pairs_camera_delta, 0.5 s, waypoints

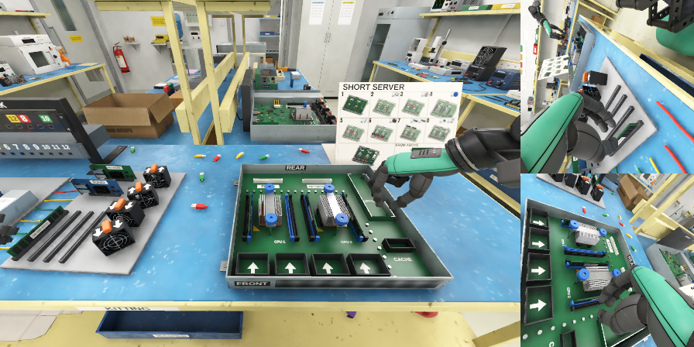R 267 60 408, 0 79 61, -77 -39 51, 8, tips 14 35 124, 23 58 125, 6 59 126, -10 40 66, -22 40 59. L -546 129 408, 2 38 93, -100 -3 4, 14, tips 14 -33 124, 24 -61 125, 6 -62 125, -10 -40 66, -21 -39 60. Base. Camera 430, 0 -79 -62

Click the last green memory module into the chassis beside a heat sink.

R: position x=+0 y=+0 z=+0 grip=-1 thumb thumb_x=+0 thumb_y=+1 thumb_z=+0 index index_x=+0 index_y=+0 index_z=+0 middle middle_x=+0 middle_y=+0 middle_z=+0 ring ring_x=+0 ring_y=+0 ring_z=-1 little little_x=+0 little_y=+0 little_z=+0 | L: position x=+5 y=+34 z=+22 rotation rx=+0.0 ry=+0.0 rz=+0.5 grip=-1 thumb thumb_x=+0 thumb_y=+0 thumb_z=+0 index index_x=+0 index_y=+0 index_z=+0 middle middle_x=+0 middle_y=+0 middle_z=+0 ring ring_x=+0 ring_y=-1 ring_z=+0 little little_x=+0 little_y=+0 little_z=+0 | base forward=+0 left=+0 turn_left=+0.0
